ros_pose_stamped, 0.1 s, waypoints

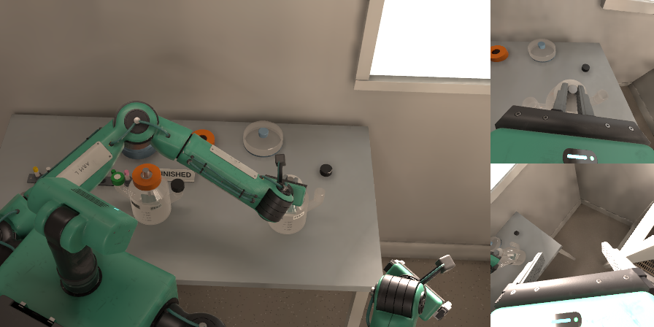R 381 -597 391, 67 -14 -73, -31 -94 -11, 110. L 655 -184 178, 80 15 -58, 17 -98 -1, 18. Base. Camera -417 -600 1641, 56 29 -77, 47 -88 1
right_pose: {position: {x: 0.3815, y: -0.5974, z: 0.3910}, orientation: {x: 0.915, y: -0.167, z: 0.366, w: 0.007}}
right_gripper: {position: 0.1100}
left_pose: {position: {x: 0.6547, y: -0.1844, z: 0.1780}, orientation: {x: -0.885, y: -0.077, z: -0.458, w: 0.043}}
left_gripper: {position: 0.0178}
base: {forward: 0.0000, left: 0.0000, turn_left: 0.000}

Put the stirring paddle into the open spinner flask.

right_pose: {position: {x: 0.3820, y: -0.5977, z: 0.3906}, orientation: {x: 0.915, y: -0.167, z: 0.366, w: 0.008}}
left_pose: {position: {x: 0.6545, y: -0.1844, z: 0.1778}, orientation: {x: -0.886, y: -0.077, z: -0.455, w: 0.042}}
left_gripper: {position: 0.0358}
base: {forward: 0.0005, left: 0.0006, turn_left: -0.001}
